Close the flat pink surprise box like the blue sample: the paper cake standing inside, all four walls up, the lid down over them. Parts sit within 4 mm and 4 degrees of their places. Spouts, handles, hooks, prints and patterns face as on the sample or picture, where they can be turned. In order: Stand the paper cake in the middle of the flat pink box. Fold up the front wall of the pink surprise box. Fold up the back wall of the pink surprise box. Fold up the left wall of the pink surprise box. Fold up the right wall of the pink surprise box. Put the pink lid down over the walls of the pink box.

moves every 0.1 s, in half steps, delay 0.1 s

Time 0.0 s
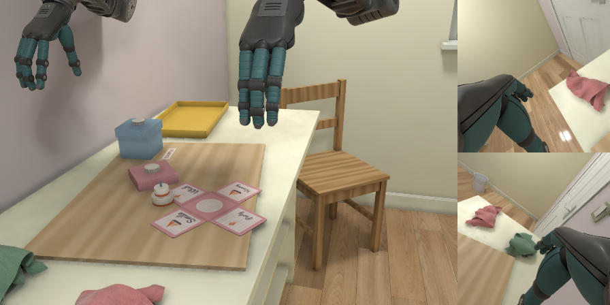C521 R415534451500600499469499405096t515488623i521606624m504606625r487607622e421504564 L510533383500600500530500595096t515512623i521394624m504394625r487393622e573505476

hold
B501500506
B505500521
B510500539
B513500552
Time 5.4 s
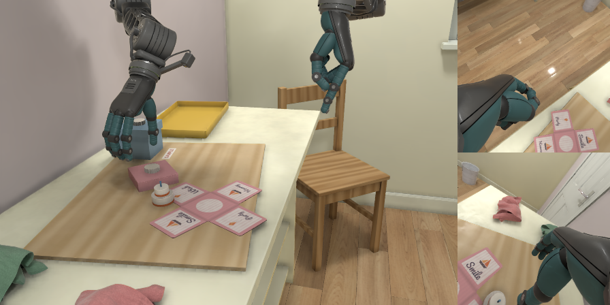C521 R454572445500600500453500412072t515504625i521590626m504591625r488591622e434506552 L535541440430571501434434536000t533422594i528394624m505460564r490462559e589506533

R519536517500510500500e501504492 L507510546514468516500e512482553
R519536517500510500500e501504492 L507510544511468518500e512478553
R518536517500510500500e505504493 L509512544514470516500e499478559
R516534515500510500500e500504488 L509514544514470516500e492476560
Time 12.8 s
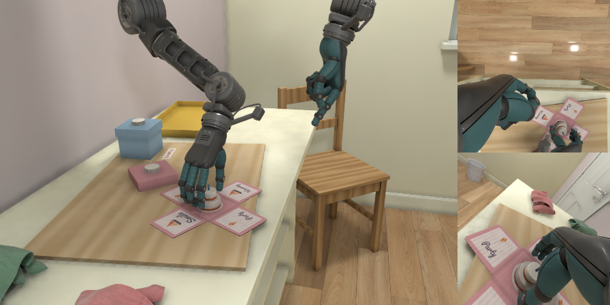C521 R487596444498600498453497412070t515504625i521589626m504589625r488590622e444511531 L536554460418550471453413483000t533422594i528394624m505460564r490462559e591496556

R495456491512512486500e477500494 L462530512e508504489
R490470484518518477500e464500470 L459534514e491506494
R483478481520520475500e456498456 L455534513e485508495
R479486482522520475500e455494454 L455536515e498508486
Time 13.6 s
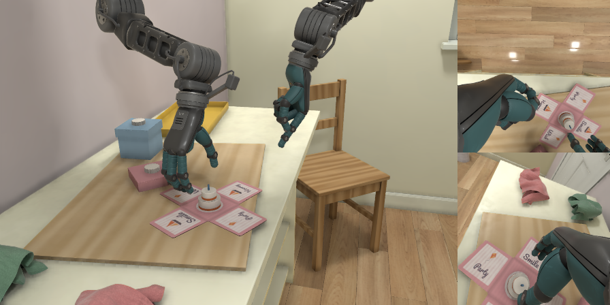C521 R482584439530593520438535430070t515504625i521589626m504589625r488590622e432510521 L518568466418550471453413483000t533422594i528394624m505460564r490462559e589499551

R476490476522520475500 L459536514e486510486
R473492477522520475500 L459536514e480510487
R472494475520520475500 L459536514e489512480
R474494475520520475500 L468534511e495512479
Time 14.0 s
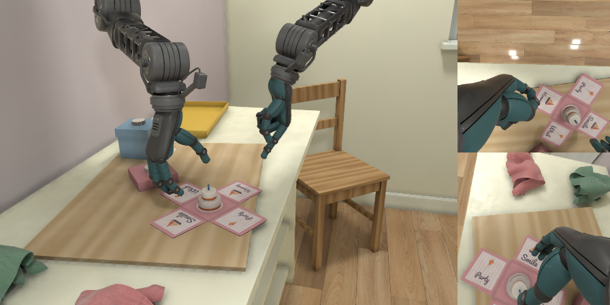C521 R477582434550582528437557447070t515504625i521589626m504589625r488590622e432509517 L509576469418550471453413484000t533422594i528394624m505460564r490462559e586501547

R472496475520520475500 L474532510e488510486
R469498477522518475500e480490462 L481530507
R467498476522518477500e476486458 L489528504
R469502477522520477500e488488462 L494526501
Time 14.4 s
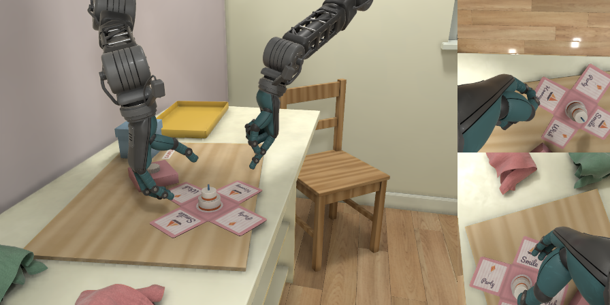C521 R471581429569566531444575466070t515504625i521589626m504589625r488590622e429508509 L504583471418550471453413484000t533422594i528394624m505460564r490462559e584503545

R477510480522520475500 L500524500
R482510485515516480500 L500518500
R491504492508508491500
hold
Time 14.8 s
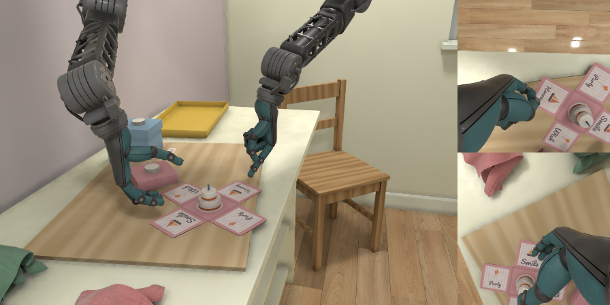C521 R467581425582550528453587483070t515504625i521589626m504589625r488590622e429506503 L503587471418550471453413484000t533422594i528394624m505460564r490462559e583504544

hold
hold
R500500500t505503500i500503499m500501500
Rt532520499i501518496m500510500r500504500
Rt553545486i503533489m500526499r498520498
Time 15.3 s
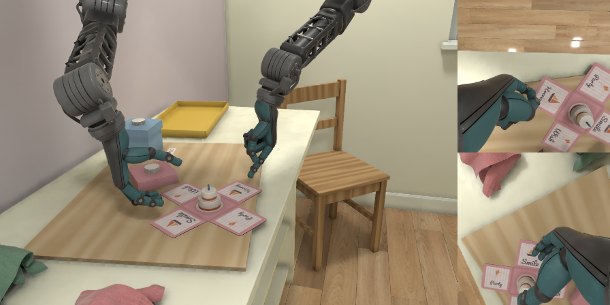C521 R467581426582550529453587483070t519506625i521591625m504590625r488590622e429506503 L503587471418550471453413484000t533422594i528394624m505460564r490462559e583504544

Rt549567468i505543478m500549488r497534492
Rt516574455i504531480m500550479r496545478
Rt487558461i502517487m500534479r497533479
Rt481532478i501508492
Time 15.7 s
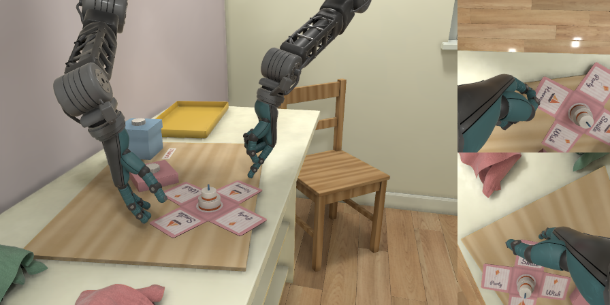C521 R467581426582550529453587483043t573583588i526636604m504645611r484633608e429506503 L503587471418550471453413484000t533422594i528394624m505460564r490462559e583504544

Rt489512492i501503497m500502497r499505496
Rt496498505i502494506m500475517r500491508
Rt494488514i502481516m501419518r502449522
Rt486482517i502477517m501395478r506405499
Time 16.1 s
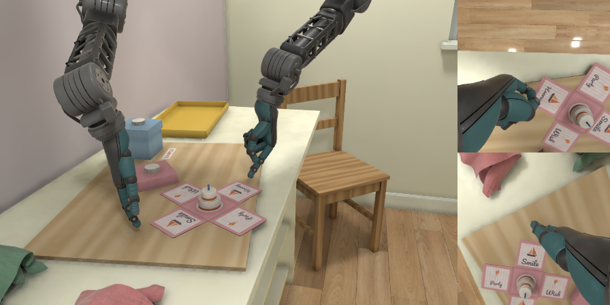C521 R467581426582550529453587483020t557601578i528637604m504635617r483636606e429506503 L503587471418550471453413484000t533422594i528394624m505460564r490462559e583504544

Rt478481514i502483511m501422441r507411456
Rt483487507i501489506r505452442
Rt490496500i500491504r502489463
Rt496497500m500501493
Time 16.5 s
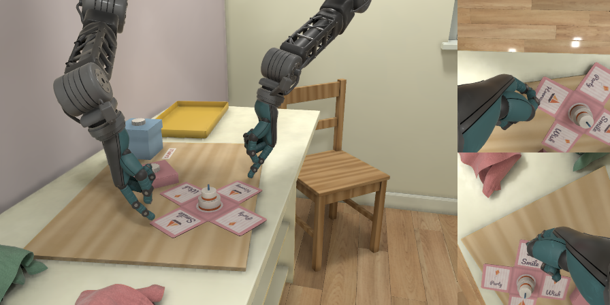C521 R467581426582550529453587483000t535581595i530615619m505539568r490538568e429506503 L503587471418550471453413484000t533422594i528394624m505460564r490462559e583504544

Rt499497501r500500494
R500512500t500497501
R502534502e496494487 L502500500
R502542502e495492483 L502506502
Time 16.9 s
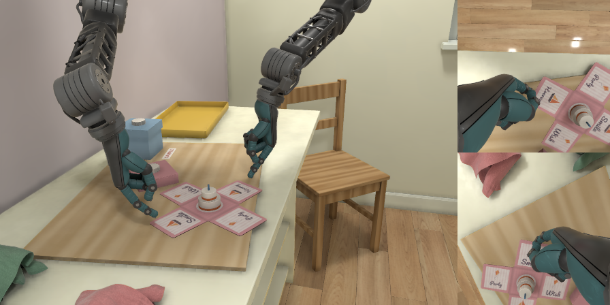C521 R467583426582550529453587483000t533578594i529610621m505540564r490538559e429506502 L503587471418550471453413484000t533422594i528394624m505460564r490462559e583504544

R498536502e500496486 L502518502
R500524500e506498491 L498522500
R502518500 L498516498
R504510503 L495510495
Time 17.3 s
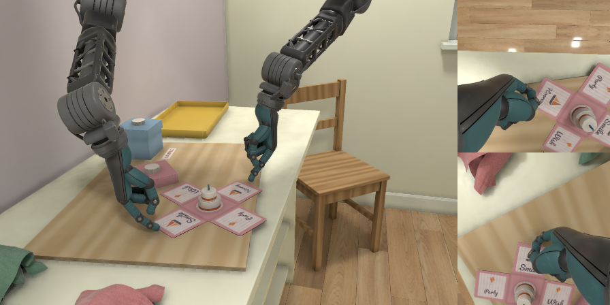C521 R468590426582550529453587483000t533578594i529610621m505540564r490538559e430505499 L503591471418550471453413484000t533422594i528394624m505460564r490462559e582504543

R510504512 L490504488
R514498514i500502499 L490496488i501496498
R508490511i500502499 L493486495i502496497
R500484502502504498500i499500500 L497480483500504502500i503496497
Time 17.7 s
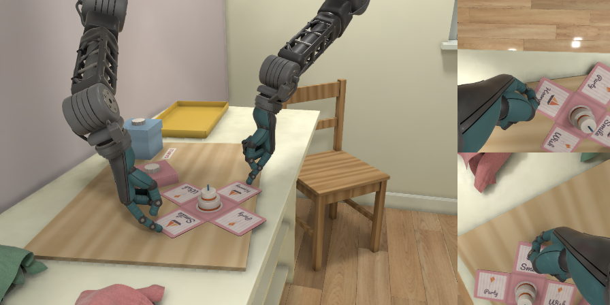C521 R469590427581551528452586483000t533578594i530612620m505540564r490538559e429506501 L502591469419550471452414483000t533422594i527392623m505460564r490462559e580505542

R490480488502514498500i498499501 L498478461500512502500i503497497e521512459
R481478477500522498500 L500478437498522502500i502497497e532518428
R476480472500524500500i498497502 L502478425498526502500i502499497e526518413
R476482474500524500500i498495502 L500480425500526502500i501501498e516514415
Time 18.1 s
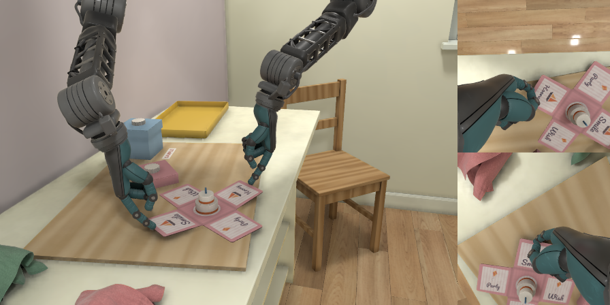C521 R466586424584551519451586488000t533578594i530615619m505540564r490538559e428506503 L502586461416550480451413488000t533422594i529386619m505460564r490462559e585508530

R482480475500524498500i498493503 L497480429500524500500i501503500
R492474485500518498500i500498501 L492474446500518500500i499503502
R510462502 L483462467500510500500i499503503
R508476503 L489476490
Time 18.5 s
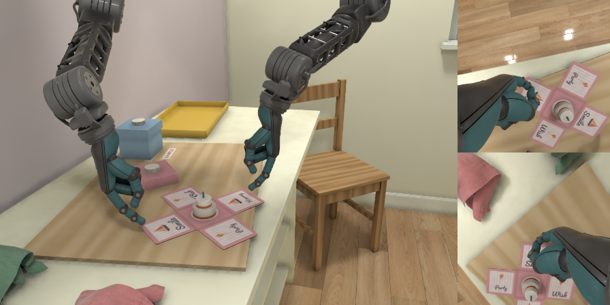C521 R463581419586550507450587495000t533578594i528610622m505540564r490538559e427506506 L500581448414550492450413495000t533422594i530389620m505460564r490462559e584510518

R485514494 L513512510i499500501
R467546480 L533548522
R463562478 L541564523
R471552481 L532552517
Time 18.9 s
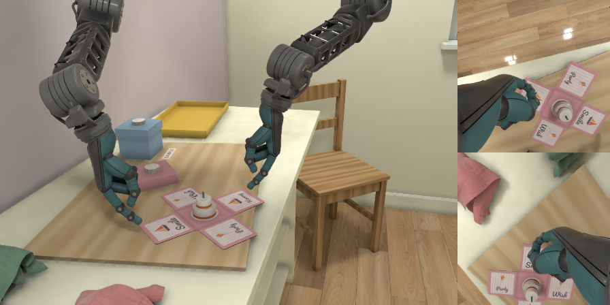C521 R460585417586550507450587496000t533578594i528610622m505540564r490538559e428504499 L504585450414550493450413496000t533422594i529390621m505460564r490462559e587509520

R485526492 L517526509
hold
hold
hold
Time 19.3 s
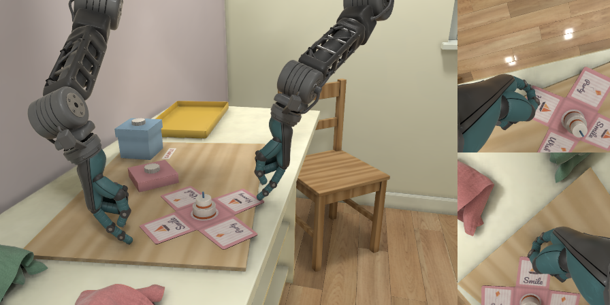C521 R457590416587550507450587495000t533578594i528610622m505540564r490538559e428503496 L507590452414550493450413496000t533422594i528391622m505460564r490462559e587509520

R512486514500496502500 L495486519500494500500i501498499e509496520
R524476528500490502500 L492476539500490500500
R527484535502490500500 L493484543500490500500i500500499
R519496523502492498500 L495498530500490500500i500501500
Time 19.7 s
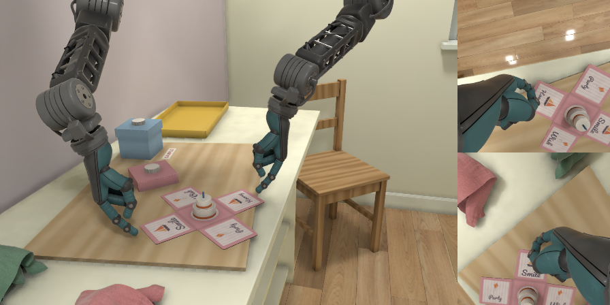C521 R461587421585551511450586493000t533578594i528610622m505540564r490538559e427505502 L506587458414550488450414493000t533422594i529390621m505460564r490462559e589508527

R509500509500494498500 L498500514
hold
L500500498
hold
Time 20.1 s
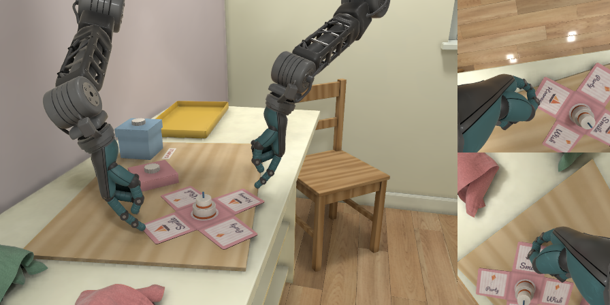C521 R462587422586550514451587492000t533578594i528610622m505540564r490538559e428506502 L506587460415550486450414492000t533422594i529390621m505460564r490462559e588507529

R500502500 L502502502
R500510500 L515512510
R502518500 L527520519
R504520499 L522520514
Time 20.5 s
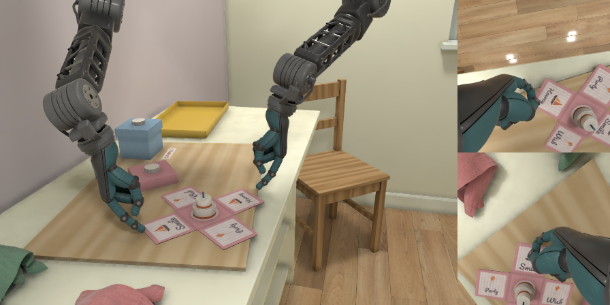C521 R462589422586550514451587492000t533578594i528610622m505540564r490538559e428505501 L508590462415550486450413492000t533422594i529390621m505460564r490462559e590507530

R506516501 L506516503
R518508511i501501499 L495510495
R534504526i501502499 L493502495
R536504528500500500500i501502499 L493500495
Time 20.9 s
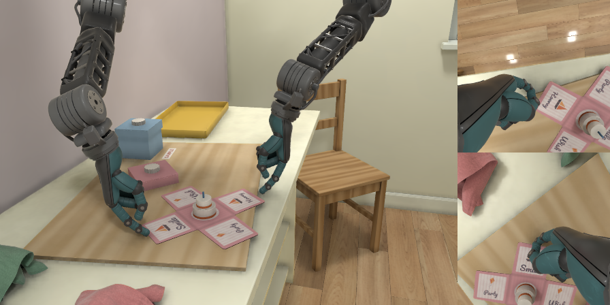C521 R466591424585550513450586492000t533578594i529608622m505540564r490538559e430506503 L509592461415550486451413492000t533422594i529390621m505460564r490462559e589507530

R521502520i500503499 L489498494
R512494512 L491488494
R507484507i499502499 L493478493
R491476491502504498500i498499500 L486474473500504502500
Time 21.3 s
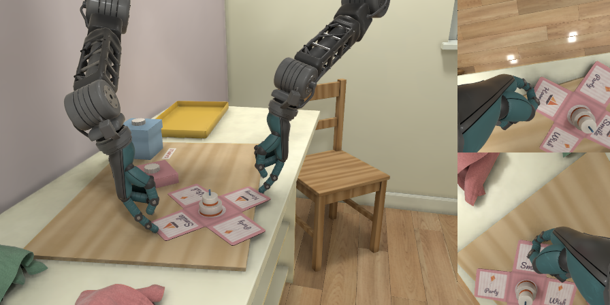C521 R468589426585551513450586491000t533578594i531614620m505540564r490538559e430507506 L507590461415551486450414491000t533422594i528388620m505460564r490462559e588507529

R478472474502508498500i498497501 L475470451498508502500i501504502e493510456
R473470465500510498500 L469468438498512502500
R480470471500510498500i497496501 L469468442500512502500i501505502
R500464490i497496502 L468462458i501505502
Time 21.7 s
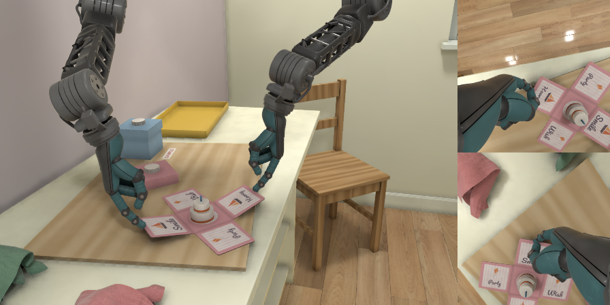C521 R463583420586551507449586495000t533578594i530615619m505540564r490538559e428506505 L502584450414551492449414495000t533422594i528387620m505460564r490462559e586509520

R514462504 L472460475i501506502
R503494505i498494503 L496492499
R479534491i498493503 L520530515i502506502
R466558482i497492503 L535556524
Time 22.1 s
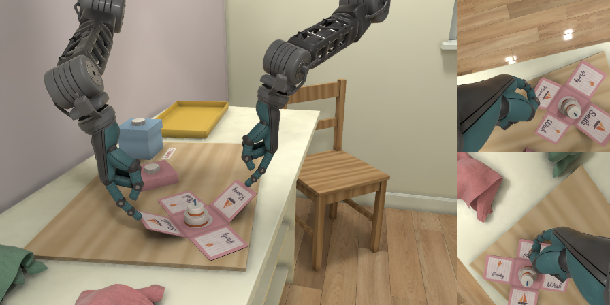C521 R462581418586551507449586495000t533578594i529612620m505540564r490538559e427506504 L502582449414551492450414495000t533422594i529392622m505460564r490462558e585509519

R465562480i498492503 L537560522i501503501
R476540486500502500500i500498501 L526540514i500499500
R491514494i502502499 L509514506i499497499
Li499497499
